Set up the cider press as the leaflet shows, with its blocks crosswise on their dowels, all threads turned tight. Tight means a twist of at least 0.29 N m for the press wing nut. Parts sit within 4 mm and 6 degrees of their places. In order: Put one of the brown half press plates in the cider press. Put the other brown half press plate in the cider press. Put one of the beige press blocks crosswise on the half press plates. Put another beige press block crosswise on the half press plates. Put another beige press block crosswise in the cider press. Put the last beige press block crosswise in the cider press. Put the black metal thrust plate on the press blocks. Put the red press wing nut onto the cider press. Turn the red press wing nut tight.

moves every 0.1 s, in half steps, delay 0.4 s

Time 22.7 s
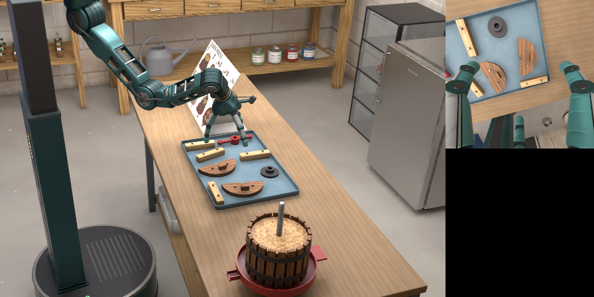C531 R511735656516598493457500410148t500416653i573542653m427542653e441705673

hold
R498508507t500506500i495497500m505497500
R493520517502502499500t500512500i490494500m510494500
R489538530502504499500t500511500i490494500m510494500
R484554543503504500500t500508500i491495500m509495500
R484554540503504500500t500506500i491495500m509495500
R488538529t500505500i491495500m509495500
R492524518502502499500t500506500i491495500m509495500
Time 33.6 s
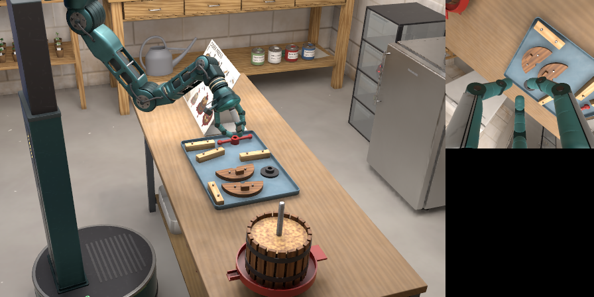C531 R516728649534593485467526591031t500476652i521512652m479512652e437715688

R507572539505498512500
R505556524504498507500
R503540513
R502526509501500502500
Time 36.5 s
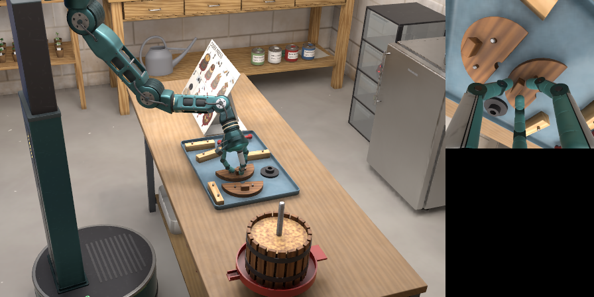C531 R519776667516599496462510592026t500479652i518510653m481511652e438715695

Rt500519490i485491490m510494494
Rt500518491i486490491m509494495
Ri486490491m508494495
Ri486489491m508494495
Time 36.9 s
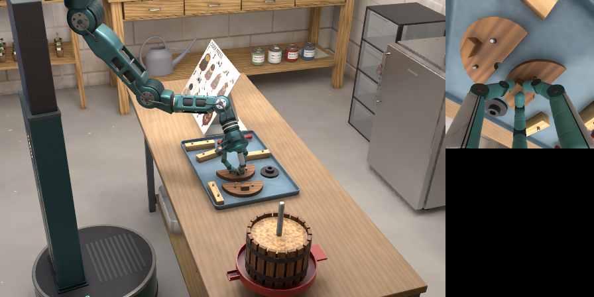C531 R519776667516599496462510592013t500481652i512507650m490506648e438715695

Ri487489490m508493495
R500496500t500518490i487489490m507493495
R498482501i487488490m507493495
R500464503i488488490m507493495
R504442507502504499500i488487491m506492496
R507424518503510497500i488487491m506492496
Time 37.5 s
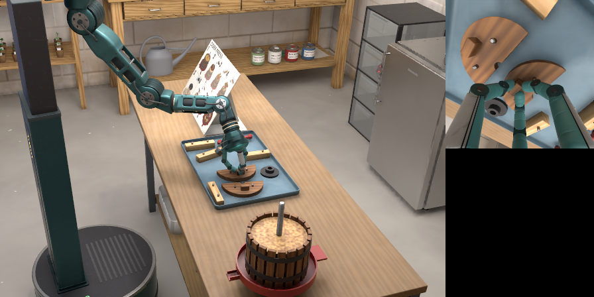C531 R519776667516599496462510592012t500481652i511507650m491505648e438715695

R517412544505526493500i488486491m506492496
R526410573509542486500t500519490i489486490m505492495
R530410590515550474500i489486490m505492496
R527412596517552462500i489485490m505492496
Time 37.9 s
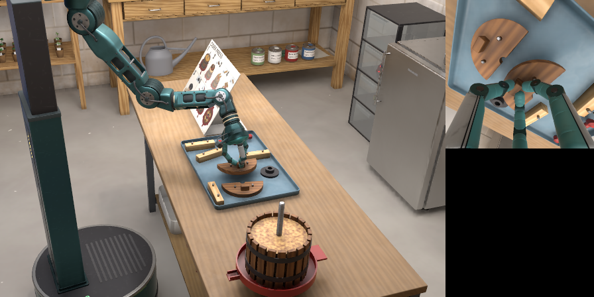C531 R520767668517598496464510593012t500481651i511507650m491505649e438715696

R520416594523550451500i489485490m504492496
R516418592530546443500i489485490m504492496
R512420593538540438500i490485491m503492497
R510420594546536437500i490485490m503492497
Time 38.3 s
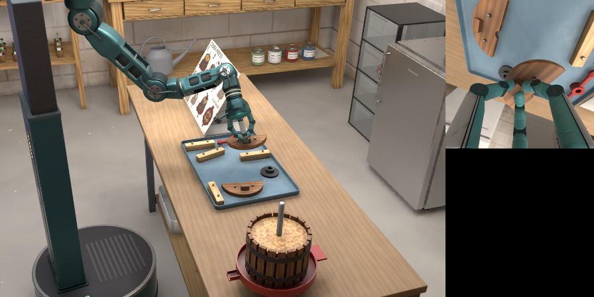C531 R526748684531595497494505600012t500481651i511507650m491505649e443711702

R508424591554530440500i490484490m503492497
R506426590558522445500i490484490m502492497
R505424591562518459500i490484491m502492498
R502420594567514474500i491484491m501492498
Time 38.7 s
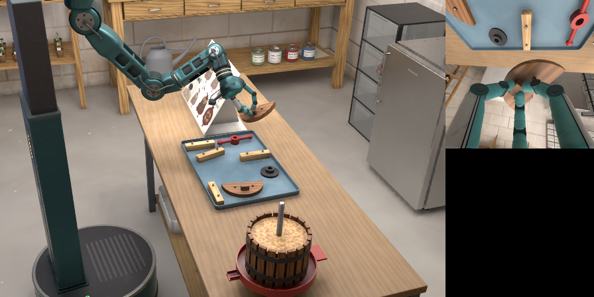C531 R530730704568574501523477595012t500481651i511507650m491505649e439714710

R497420598570510487500t501520489i491484491m501492498
R494428603572506498500i491483491m501492498
R491448611577504510500i491483491m500491498
R484468619581504520500i491483491m500491498
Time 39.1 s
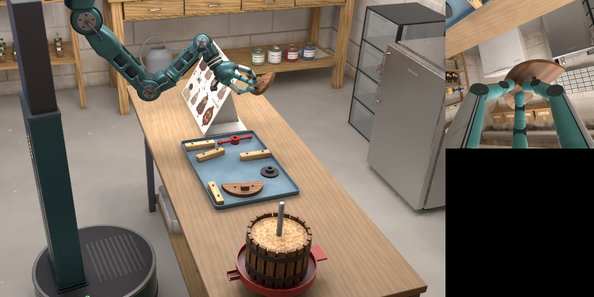C531 R532713724590542512522432570012t500481651i511507650m491505649e433718715

R478482625580504528500t501520489i491483491m500491498
R473486624580504534500t501520489i491484491m500491498
R467488624576506542500t501520489i491484491m499491498
R462488621569506549500t501520489i491484491m499491498
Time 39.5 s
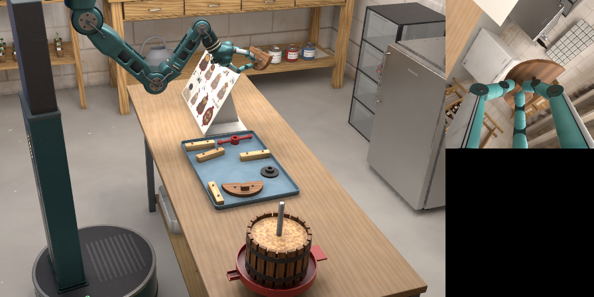C531 R530700747591532527526406523012t500481651i511507650m490506649e438713720

R459486615557510559500t501520489i491484491m499491498
R458486608542514570500t501520489i491484491m499491499
R454484609534520576500t501520489i491484491m499491499
R447484610528524579500t501520489i491484491m499491499
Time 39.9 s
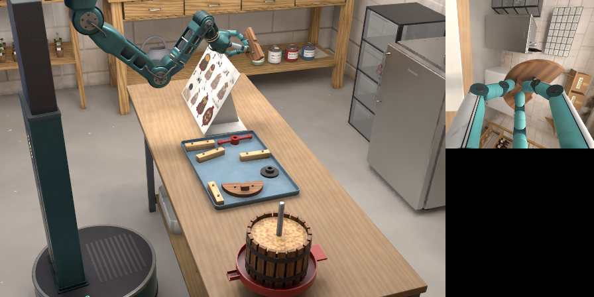C531 R524697774584536541550419470012t500481651i511507650m490506649e441709726

R440484611523530575500t501520489i491484491m499491498
R433484609519536571500t501520489i491484491m499491498
R426486607521542564500t501520489i491484491m499491498
R423488601522544553500t501520489i491484491m499491499
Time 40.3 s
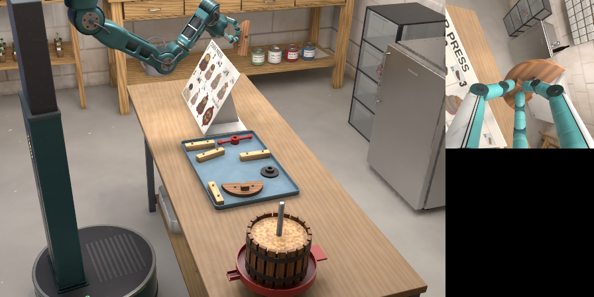C531 R514695798565561546574465442012t500481651i511507650m490506649e446699735

R432490583524538537500t501520489i491484491m499491499
R446492563524530524500t501520489i491484491m499491499
R462496541519522516500t501520489i491484491m499490498
R475496527512514508500t501520489i491484491m499490498
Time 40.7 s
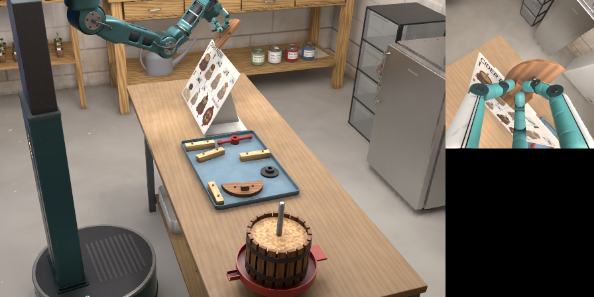C531 R499692821541581542560511421012t500481651i511507650m490506649e446688748

R489498512505508503500t501520489i491484491m499490498
R495500504503502500500t501520489i491484491m499490498
Rt501520489i491484491m499490498
Rt501520489i491484491m499490498
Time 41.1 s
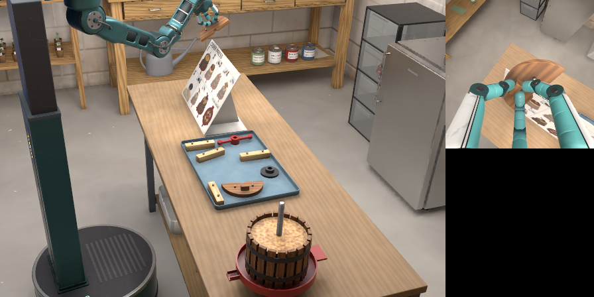C531 R488691834536581546539532414012t500481651i511507650m490506649e438690755

Rt501520489i491484491m499490499
Rt501520489i491484491m499490499
Rt501520489i491484491m499490498 B500500499
Rt501520489i491484491m499490498 B500500494
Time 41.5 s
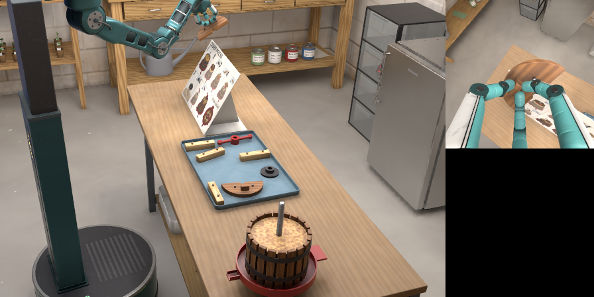C531 R487691835536581547538534414012t500481651i511507650m490506649e437692755

Rt501520489i491484491m499490498 B500500487
Rt501520489i491484491m499490498 B500500480
Rt501520489i491484491m499490498 B500500474
R502498496t501520489i491484491m499490498 B499500467
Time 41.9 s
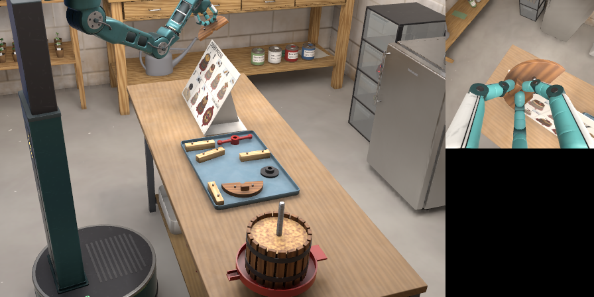C531 R487691834536581547537534414012t500481651i511507650m490506649e437692755

Rt501520489i491484491m499490498 B499500461
R500498497t501520489i491484491m499490498 B499500455
Rt501520489i491484491m499490498 B500500450
R502498499t501520489i491484491m499490498 B500500444
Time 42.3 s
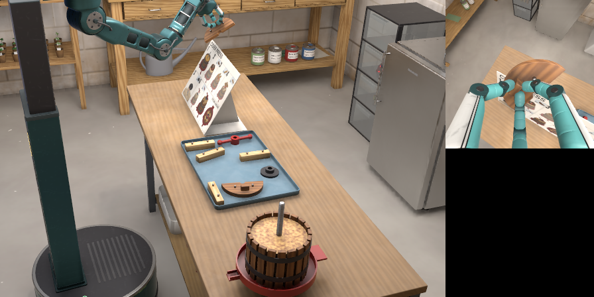C531 R496691827539581544532533411012t500481651i511507650m490506649e440692752

Rt501520489i491484491m499490498 B499500439
Rt501520489i491484491m499490498 B499500435
Rt501520489i491484491m499490499 B499500431
R499498498t501520489i491484491m499490499 B499500427
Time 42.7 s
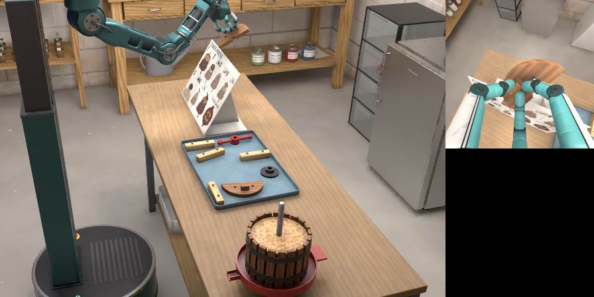C531 R513691807545581539519533408012t500481651i511507650m490506649e447692741

R500500497t501520489i491484491m499490498 B499500423
Rt501520489i491484491m499490498 B499500420
Rt501520489i491484491m499490498 B499500417
Rt501520489i491484491m499490498 B499500415
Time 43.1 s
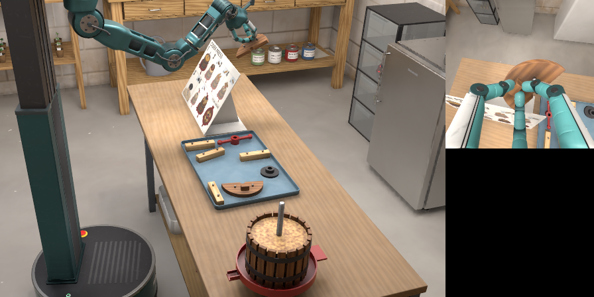C531 R532691776551581529501533406012t500481651i511507650m490506649e454692725

Rt501520489i491484491m499490498 B499500414
Rt501520489i491484491m499490498 B499500414
Rt501520489i491484491m499490498 B499500413
R500498500500502500500t501520489i491484491m499490498 B499500413
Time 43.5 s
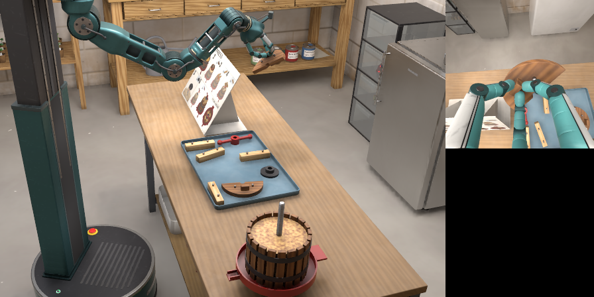C531 R546691734557581516479533408012t500481651i511507650m490506649e459692704

Rt501520489i491484491m499490498 B499500413
Rt501520489i491484491m499490498 B499500415
R497498500t501520489i491484491m499490498 B498500416
Rt501520489i491484491m499490498 B498500419
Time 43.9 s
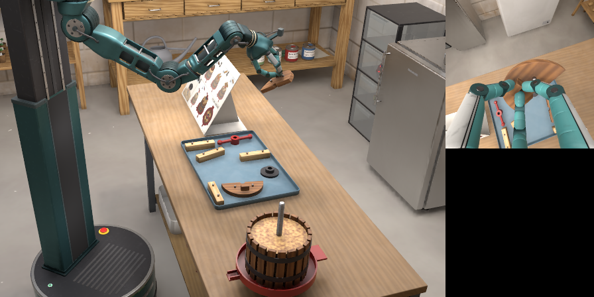C531 R550691687559581501456533417012t500481651i511507650m490506649e458692681

Rt501520489i491484492m499490499 B499500421
Rt501520489i491484492m499490499 B500500425
R501500502t501520489i491484491m499490498 B499500428
Rt501520489i491484491m499490498 B499500433
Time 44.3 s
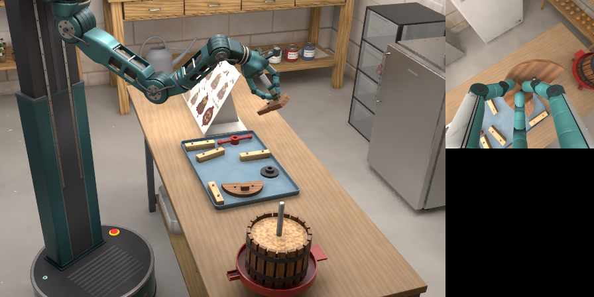C531 R542691642557581486436534431012t500481651i511507650m490506649e451692658

Rt501520489i491484491m499490498 B499500437
Rt501520489i491484491m499490498 B499500443
Rt501520489i491484491m499490498 B499500448
Rt501520489i491484491m499490498 B500500453
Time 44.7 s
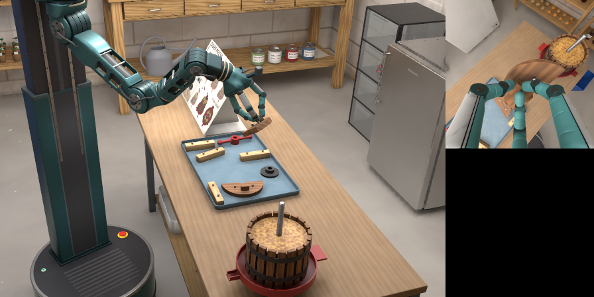C531 R526691605553581474422534447012t500481651i511507650m490506649e440692640

R501500502t501520489i491484491m499490498 B500500459
R501500502t501520489i491484491m499490498 B499500465
Rt501520489i491484491m499490498 B499500471
Rt501520489i491484491m499490498 B500500477
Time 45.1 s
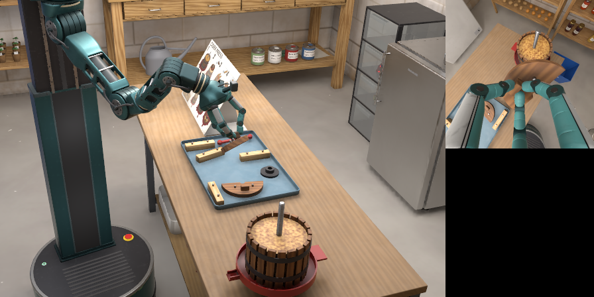C531 R509691580548581465415534460012t500481651i511507650m490506649e430692629

R500498503500498500500t501520489i491484491m499490498 B500500485
R503500503t501520489i491484491m499490498 B500500492
Rt501520489i491484491m499490498 B501500497
R501498502t501520489i491484491m499490498 B507500501
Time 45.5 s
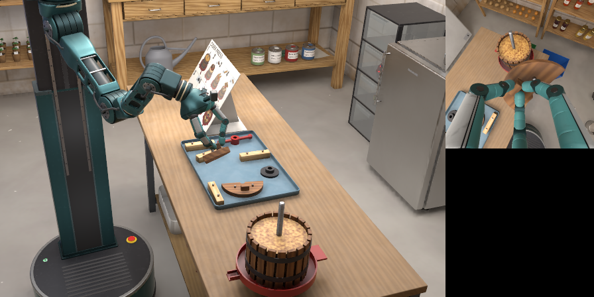C531 R497691566544581461411534469012t500481651i511507650m490506649e422692622

Rt501520489i491484491m499490499 B517500504
Rt501520489i491484491m499490499 B528500507
Rt501520489i491484491m499490498 B538500509
Rt501520489i491484491m499490498 B546500510
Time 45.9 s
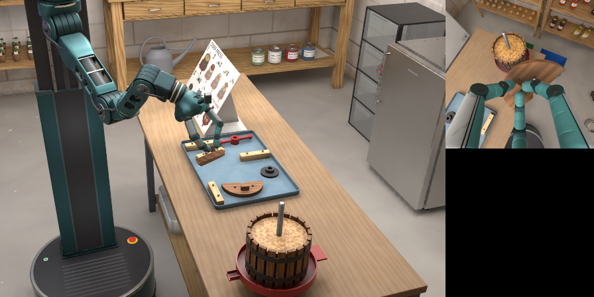C531 R494691563544581460411534470012t500481651i511507650m490506649e420692620

Rt501520489i491484491m499490498 B554500511
Rt501520489i491484491m499490498 B560501513
Rt501520489i491484491m499490498 B565501515
Rt501520489i491484491m499490498 B568501514
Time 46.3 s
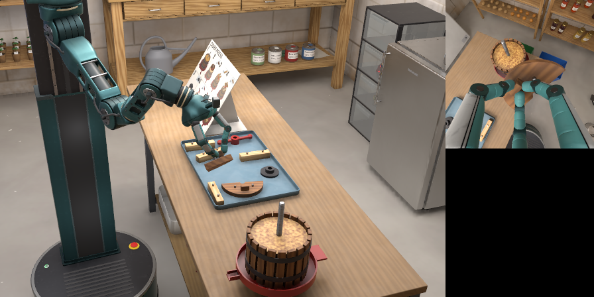C531 R501691554544581461411534469012t500481651i511507650m490506649e425692611

Rt501520489i491484491m499490498 B569501513
Rt501520489i491484491m499490498 B569501514
Rt501520489i491484491m499490498 B568501513
Rt501520489i491484491m499490498 B564501512
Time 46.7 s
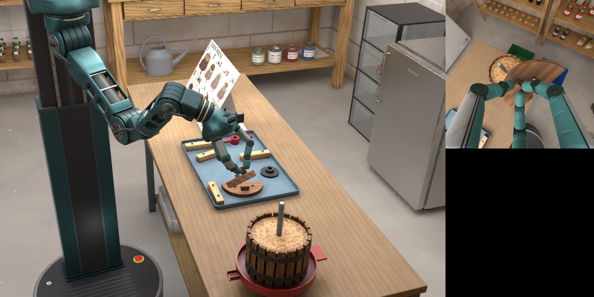C531 R516691535546581463412534465012t500481651i511507650m490506649e437692590

Rt501520489i491484491m499490498 B559501511
Rt501520489i491484491m499490498 B553501510
Rt501520489i491484491m499490498 B546500509
Rt501520489i491484491m499490498 B537500507
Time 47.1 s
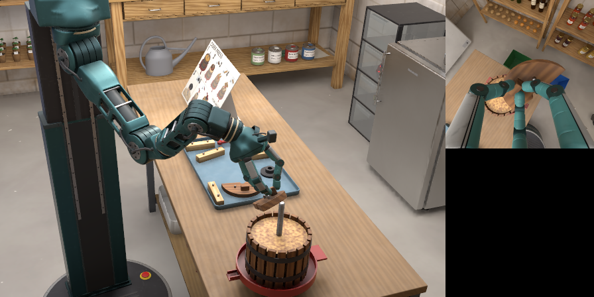C531 R534691513547581465414534462012t500481651i511507650m490506649e452692566

Rt501520489i491484491m499490499 B528500506
Rt501520489i491484491m499490499 B517500504
Rt501520489i491484491m499490498 B507500501
Rt501520489i491484491m499490498
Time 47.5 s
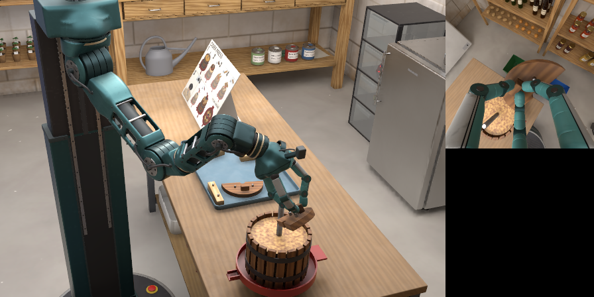C531 R547691498548581466415533459012t500481651i511507650m490506649e465692547

Rt501520489i491484491m499490498
Rt501520489i491484491m499490498
Rt501520489i491484491m499490498
Rt501520489i491484491m499490498
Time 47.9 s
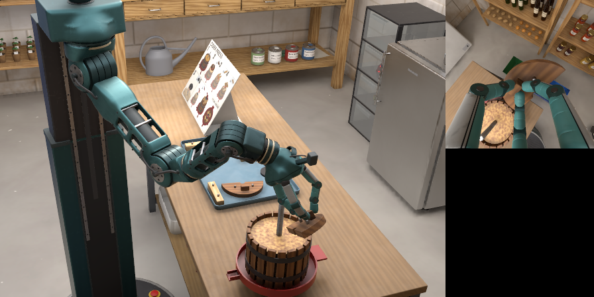C531 R551691494548581467415533459012t500481651i511507650m490506649e470691541

Rt501520489i491484491m499490498
Rt501520489i491484491m499490498
Rt501520489i491484491m499490498
Rt501520489i491484491m499490498
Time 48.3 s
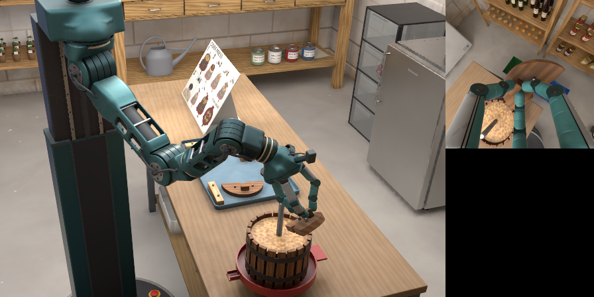C531 R551691495548581467415534459012t500481651i511507650m490506649e470692541

Rt501520489i491484491m499490498
R501500504501500502500t501520489i491484491m499490498
R502502517507500505500t501520489i491484491m499490498
R503502534514498509500t501520489i491484491m499490498
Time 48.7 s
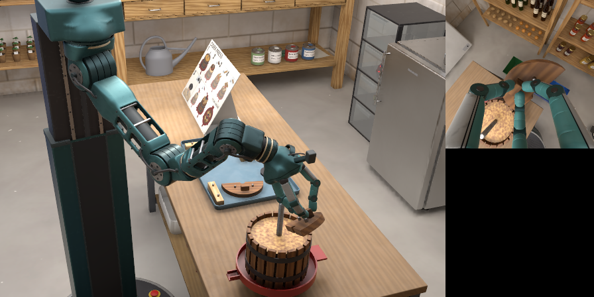C531 R551691495548581467415534459012t500481651i511507650m490506649e470692541

R507504547517498514500t501520489i491484491m499490498
R509506559521498519500t501520489i491484491m499490499
R509508569527496522500t501520489i491484491m499490499
R510508573527496525500t501520489i491484491m499490498
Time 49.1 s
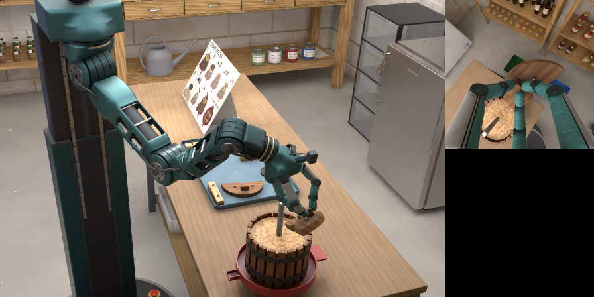C531 R551691497546583469415533460012t500481651i511507650m490506649e470691541

R512512575525496526500t501520489i491484491m499490498
R510516576526496527500t501520489i491484491m499490498
R510520576525498529500t501520489i491484491m499490498
R512526575522498529500t501520489i491484491m499490498
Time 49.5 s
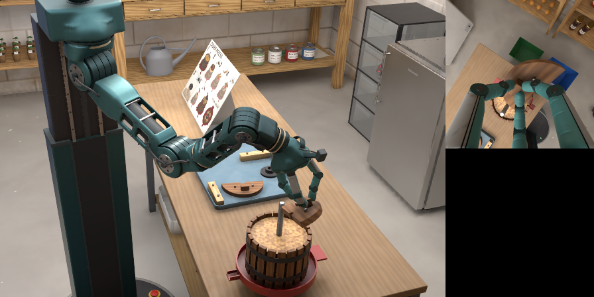C531 R553693510535593486411527463012t500481651i511507650m490506649e475687543

R512534575521496530500t501520489i491484491m499490498
R510552563517496525500t501520489i491484491m499490498
R507576539510498515500t501520489i491484491m499490498
R502592517504498507500t501520489i491484491m499490498
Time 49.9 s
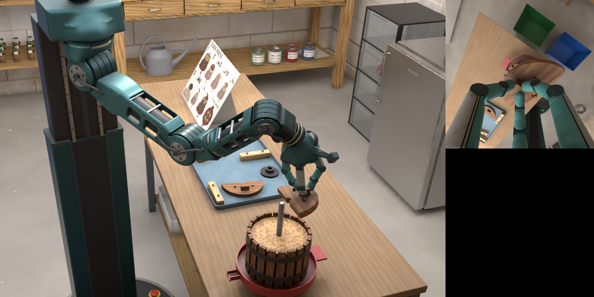C531 R555698527515599504408515465012t500481651i511507650m490506649e482680547

R498588504t501520489i491484491m499490498
R498572501500500500500t501520489i491484491m499490498
R500554500t501520489i491484491m499490498
R500536500t501520489i491484491m499490498
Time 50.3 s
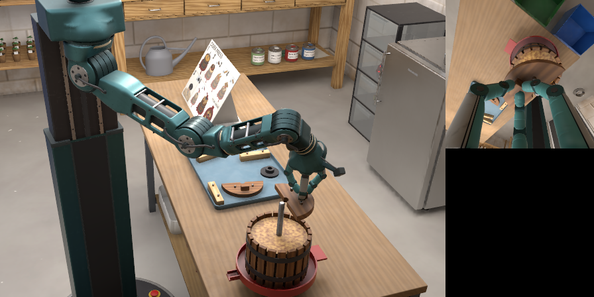C531 R556711539499599514407504464012t500481651i511507650m490506649e486677552

R500522500t501520489i491484491m499490498
R500512500t501520489i491484491m499490498
Rt501520489i491484491m499490498
R499500498t501520489i491484491m499490498
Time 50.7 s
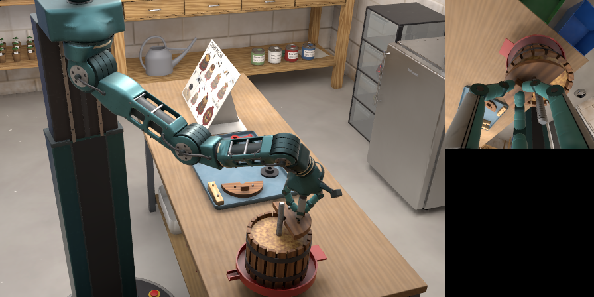C531 R556725539498599514407504464012t500481651i511507650m490506649e484683554

Rt501520489i491484491m499490498
Rt501520489i491484491m499490498
Rt501520489i491484491m499490498
Rt501520489i491484491m499490498
Rt501520489i491484491m499490498
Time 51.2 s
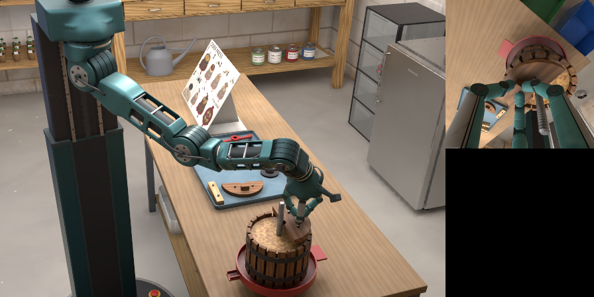C531 R556728539498599514407504464012t500481651i511507650m490506649e483685554

Rt501520489i491484491m499490498
R498500501t501520489i491484491m499490498
R497502500501500502500t501520489i491484491m499490498
R493504498t501520489i491484491m499490498
R492504497503498503500t501520489i491484491m499490498
R493506498t501520489i491484491m499490498
R499508498t501520489i491484491m499490498
R500512500t501520489i491484491m499490498
R500510500t501520489i491484491m499490498
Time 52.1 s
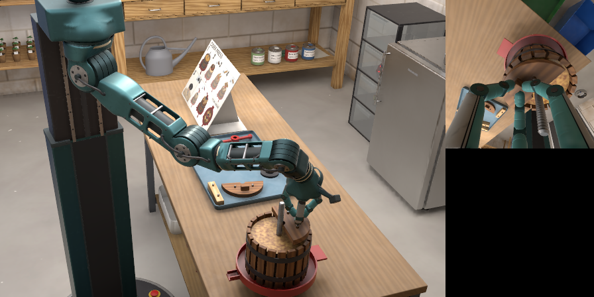C531 R555728539498599515407503464012t500481651i511507650m490506649e483685554

R498510501t501520489i491484491m499490498
R500510500t501520489i491484491m499490498
R500512500t501520489i491484491m499490498
R500510500t501520489i491484491m499490498
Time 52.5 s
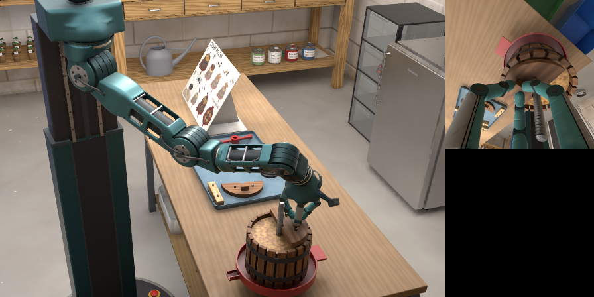C531 R555731538497599516407503463012t500481651i511507650m490506649e483685553

R498510501t501520489i491484491m499490498
R500510500t501520489i491484491m499490498
R499508498t501520489i491484491m499490498
R499506498t501520489i491484491m499490498
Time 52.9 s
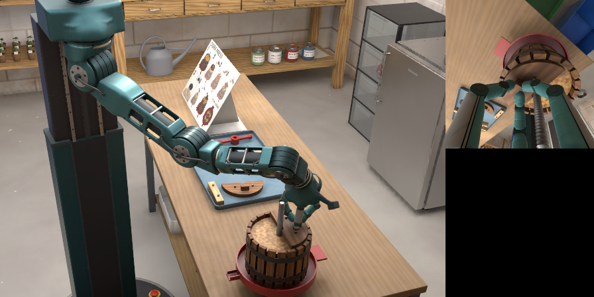C531 R555733538497599516407503463012t500481651i511507650m490506649e483685554

R499506498498500501500t501520489i491484491m499490498
Rt501520489i491484492m499490499
Rt501520489i491484492m499490499
Rt500491500i505503500m495503500
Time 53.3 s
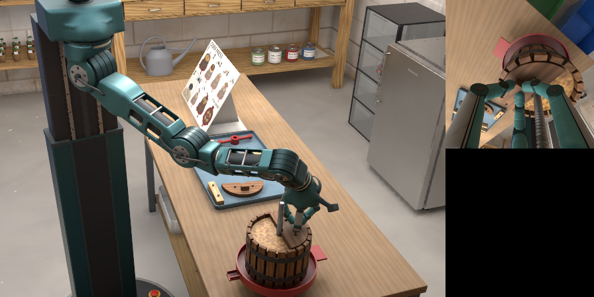C531 R555735539497599516407503463012t500481651i511507650m490506649e482686554

Rt500493499
R500504500t500493498i505503499m495503499
Rt500495500i503502500m495503500
Rt500499501i503502502m498501500
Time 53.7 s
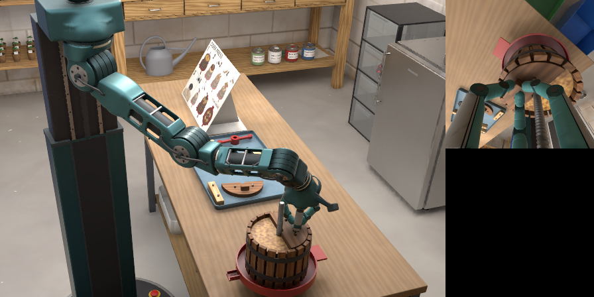C531 R555735538497599515407503463012t500481651i511507650m490506649e482686554

Rt500502502i501500502
Ri498499501
Ri496498501
Ri496497501
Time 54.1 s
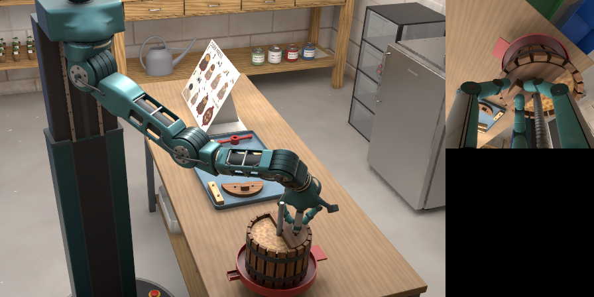C531 R555735538496599515407502463026t500472650i515509649m484509648e482686554

Ri499499500
Ri501501499
Ri504502499
Ri503502499
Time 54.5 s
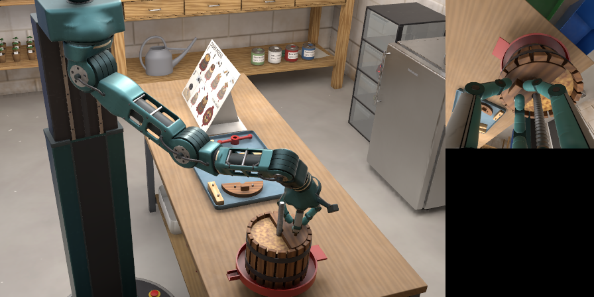C531 R555735538496599515407502463023t500475652i513508651m484509648e482686554

R500492500t500499501i506503502m494503504
R500476500t500503499i501500501m499501502
R500452500t500508497i493496497m506497498
R500430500t500512495i487492493m513493494
R498408504t500497502i504502502m497502502
R495390512t500494504i511506505
